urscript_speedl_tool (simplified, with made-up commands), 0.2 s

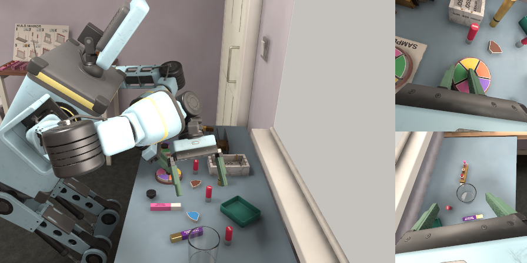R 30 469 643, 25 76 -59, -92 0 -39, 110. L -80 643 1000, 64 77 6, 8 1 -100, 31. Base. Camera 1450, 2 44 90, 100 -4 0

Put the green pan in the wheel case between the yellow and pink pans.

right: speedl(in_tool([0.000, 0.000, 0.000, 0.00, 0.00, 0.00]), a=5)
right: rq_move(1)
left: speedl(in_tool([-0.001, 0.003, -0.001, 0.00, 0.00, 0.00]), a=5)
left: rq_move(160)
set_base([0.000, 0.000, 0.00])
